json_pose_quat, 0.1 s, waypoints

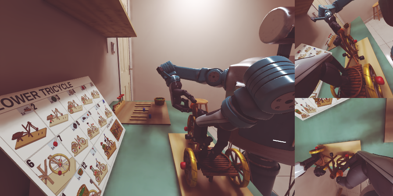R 446 -216 959, 21 97 -12, 10 -14 -98, 9, tips 16 30 124, 16 63 125, 7 44 63. L 591 -93 891, 0 -1 -100, 29 96 -1, 0, tips 15 -37 124, 16 -56 126, 6 -44 74. Base. Camera 923 10 1121, -69 -67 -25, -69 72 -1
{"right": {"position": [0.446, -0.216, 0.959], "rotation": [0.654, -0.748, 0.032, -0.113], "gripper": 0.009, "thumb": [0.016, 0.030, 0.124], "index": [0.016, 0.063, 0.125], "middle": [0.007, 0.044, 0.063]}, "left": {"position": [0.591, -0.093, 0.891], "rotation": [0.002, 0.146, 0.989, -0.006], "gripper": 0.000, "thumb": [0.015, -0.037, 0.124], "index": [0.016, -0.056, 0.126], "middle": [0.006, -0.044, 0.074]}, "base": [0.000, 0.000, 0.000]}

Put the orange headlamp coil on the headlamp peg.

{"right": {"position": [0.449, -0.214, 0.958], "rotation": [0.655, -0.747, 0.032, -0.111], "gripper": 0.000, "thumb": [0.017, 0.042, 0.120], "index": [0.017, 0.051, 0.122]}, "left": {"position": [0.593, -0.091, 0.875], "rotation": [-0.001, 0.147, 0.989, -0.001], "gripper": 0.002, "thumb": [0.015, -0.035, 0.125], "index": [0.016, -0.059, 0.126], "middle": [0.006, -0.044, 0.075]}}
